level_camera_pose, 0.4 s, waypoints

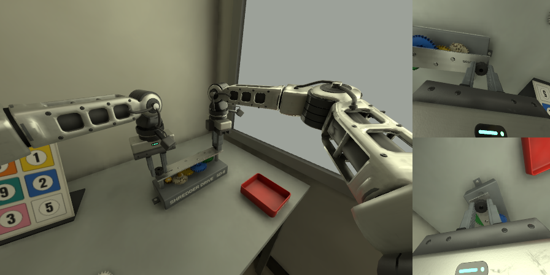R 44 291 483, 0 100 0, 43 0 -90, 26. L -149 292 334, -1 100 0, -85 -1 -53, 25. Base. Camera 414, 0 47 88, 100 0 0
R511573371500600500543500410026 L463573333499600500415499447025 B500500500

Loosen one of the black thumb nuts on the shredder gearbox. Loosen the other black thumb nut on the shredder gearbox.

R511573371500600500599500483000 L463573333499600501493500400000
